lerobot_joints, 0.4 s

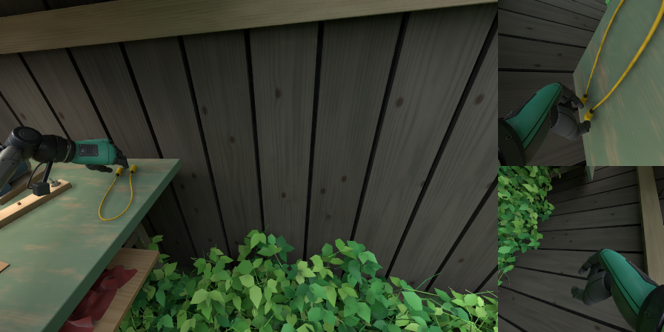R joints 63 80 -26 102 98 -59 -68, 606 -382 136, 60 -22 -77, 33 94 -1, 16, tips 15 25 124, 15 69 125, 6 43 74, -10 40 66, -22 39 60. L joints 61 61 -11 55 89 -67 -102, 649 606 27, 55 33 -77, -52 86 0, 17, tips 15 -25 124, 15 -68 125, 6 -44 75, -9 -40 67, -21 -39 60. Torso joints 113. Base. Head 17 15. Camera 231 28 360, 79 28 -54, 28 -96 -9
{"right_j1.pos": 62.5, "right_j2.pos": 80.0, "right_j3.pos": -25.7, "right_j4.pos": 102.3, "right_j5.pos": 98.4, "right_j6.pos": -59.5, "right_j7.pos": -68.4, "right_grip.pos": 17, "right_thumb_x.pos": 15.0, "right_thumb_y.pos": 24.6, "right_thumb_z.pos": 124.0, "right_index_x.pos": 15.0, "right_index_y.pos": 68.9, "right_index_z.pos": 125.5, "right_middle_x.pos": 6.2, "right_middle_y.pos": 43.0, "right_middle_z.pos": 73.8, "right_ring_x.pos": -10.2, "right_ring_y.pos": 40.1, "right_ring_z.pos": 66.1, "right_little_x.pos": -21.7, "right_little_y.pos": 38.7, "right_little_z.pos": 60.0, "left_j1.pos": 60.7, "left_j2.pos": 61.1, "left_j3.pos": -10.7, "left_j4.pos": 55.1, "left_j5.pos": 88.8, "left_j6.pos": -66.8, "left_j7.pos": -101.9, "left_grip.pos": 17, "left_thumb_x.pos": 15.0, "left_thumb_y.pos": -24.6, "left_thumb_z.pos": 124.0, "left_index_x.pos": 15.4, "left_index_y.pos": -68.4, "left_index_z.pos": 125.1, "left_middle_x.pos": 6.4, "left_middle_y.pos": -43.8, "left_middle_z.pos": 74.5, "left_ring_x.pos": -9.5, "left_ring_y.pos": -40.2, "left_ring_z.pos": 66.5, "left_little_x.pos": -21.2, "left_little_y.pos": -39.0, "left_little_z.pos": 59.8, "t1.pos": 112.9, "forward.pos": 0.0, "left.pos": 0.0, "turn_left.pos": 0.0, "pan.pos": 17.2, "tilt.pos": 15.5}

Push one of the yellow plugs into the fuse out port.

{"right_j1.pos": 62.7, "right_j2.pos": 79.9, "right_j3.pos": -25.6, "right_j4.pos": 102.3, "right_j5.pos": 98.2, "right_j6.pos": -59.7, "right_j7.pos": -68.3, "right_grip.pos": 17, "right_thumb_x.pos": 15.2, "right_thumb_y.pos": 24.6, "right_thumb_z.pos": 124.0, "right_index_x.pos": 14.9, "right_index_y.pos": 69.1, "right_index_z.pos": 124.8, "right_middle_x.pos": 6.1, "right_middle_y.pos": 43.0, "right_middle_z.pos": 73.9, "right_ring_x.pos": -10.3, "right_ring_y.pos": 40.1, "right_ring_z.pos": 66.6, "right_little_x.pos": -21.4, "right_little_y.pos": 38.7, "right_little_z.pos": 60.1, "left_j1.pos": 59.3, "left_j2.pos": 61.6, "left_j3.pos": -12.2, "left_j4.pos": 55.0, "left_j5.pos": 91.2, "left_j6.pos": -64.7, "left_j7.pos": -103.1, "left_grip.pos": 17, "left_thumb_x.pos": 15.1, "left_thumb_y.pos": -24.6, "left_thumb_z.pos": 124.0, "left_index_x.pos": 15.5, "left_index_y.pos": -68.6, "left_index_z.pos": 124.9, "left_middle_x.pos": 6.3, "left_middle_y.pos": -43.9, "left_middle_z.pos": 74.6, "left_ring_x.pos": -9.5, "left_ring_y.pos": -40.2, "left_ring_z.pos": 66.6, "left_little_x.pos": -20.9, "left_little_y.pos": -39.7, "left_little_z.pos": 59.4, "t1.pos": 112.2, "forward.pos": 0.0, "left.pos": 0.0, "turn_left.pos": 0.0, "pan.pos": 17.1, "tilt.pos": 15.5}
